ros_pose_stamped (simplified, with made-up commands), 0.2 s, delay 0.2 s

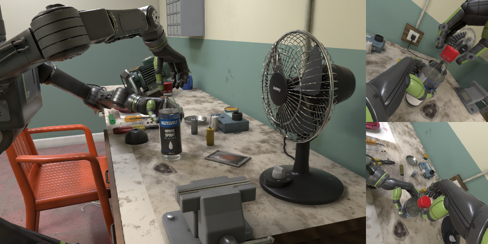R 524 -107 240, 1 0 -100, 73 68 1, 46, tips 15 16 124, 21 77 125, 4 78 125, -12 78 122, -28 80 109. L 518 -104 136, 18 -92 -33, -98 -15 -11, 61, tips 15 -12 124, 21 -88 126, 5 -88 125, -12 -84 122, -28 -85 109. Camera 368 -1096 409, 19 94 -28, 98 -21 -3
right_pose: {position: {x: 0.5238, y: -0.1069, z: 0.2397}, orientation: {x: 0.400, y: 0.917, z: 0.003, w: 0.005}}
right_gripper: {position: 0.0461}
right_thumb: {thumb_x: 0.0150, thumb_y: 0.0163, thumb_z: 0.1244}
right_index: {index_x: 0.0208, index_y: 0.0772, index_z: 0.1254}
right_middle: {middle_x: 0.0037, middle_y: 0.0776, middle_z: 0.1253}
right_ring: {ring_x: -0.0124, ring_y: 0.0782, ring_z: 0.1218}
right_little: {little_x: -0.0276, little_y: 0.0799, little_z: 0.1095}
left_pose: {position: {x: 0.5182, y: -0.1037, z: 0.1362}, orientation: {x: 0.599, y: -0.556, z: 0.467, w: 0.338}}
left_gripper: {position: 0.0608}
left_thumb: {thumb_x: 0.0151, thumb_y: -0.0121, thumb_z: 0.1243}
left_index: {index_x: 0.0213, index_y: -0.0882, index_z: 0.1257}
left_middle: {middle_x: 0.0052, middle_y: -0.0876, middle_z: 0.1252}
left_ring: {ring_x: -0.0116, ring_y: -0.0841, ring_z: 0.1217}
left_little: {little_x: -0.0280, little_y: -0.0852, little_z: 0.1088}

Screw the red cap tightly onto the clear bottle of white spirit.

right_pose: {position: {x: 0.5229, y: -0.1068, z: 0.2395}, orientation: {x: 0.400, y: 0.916, z: 0.003, w: 0.005}}
right_gripper: {position: 0.0358}
right_thumb: {thumb_x: 0.0150, thumb_y: 0.0213, thumb_z: 0.1244}
right_index: {index_x: 0.0208, index_y: 0.0722, index_z: 0.1254}
right_middle: {middle_x: 0.0037, middle_y: 0.0726, middle_z: 0.1253}
right_ring: {ring_x: -0.0124, ring_y: 0.0732, ring_z: 0.1218}
right_little: {little_x: -0.0276, little_y: 0.0759, little_z: 0.1095}
left_pose: {position: {x: 0.5184, y: -0.1025, z: 0.1317}, orientation: {x: 0.602, y: -0.556, z: 0.464, w: 0.337}}
left_gripper: {position: 0.0463}
left_thumb: {thumb_x: 0.0109, thumb_y: -0.0351, thumb_z: 0.1204}
left_index: {index_x: 0.0208, index_y: -0.0763, index_z: 0.1255}
left_middle: {middle_x: 0.0052, middle_y: -0.0785, middle_z: 0.1242}
left_ring: {ring_x: -0.0114, ring_y: -0.0796, ring_z: 0.1208}
left_little: {little_x: -0.0280, little_y: -0.0853, little_z: 0.1088}
